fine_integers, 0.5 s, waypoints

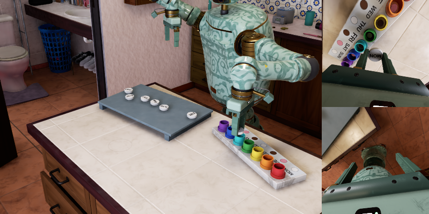R 354 -97 224, 0 0 -100, 0 -100 0, 110. L 390 604 110, 0 -1 -100, 84 55 0, 38. Base. Camera 974 1478 701, -30 -84 -44, -94 34 -1
35433,-9670,22448,31415,11,-30,11000,39017,60423,11008,14921,27597,-114,3758,0,0,0

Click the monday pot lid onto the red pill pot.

35445,-9672,22442,31408,11,-32,11000,35568,72221,10167,14927,27638,6,3387,-8,16,-1
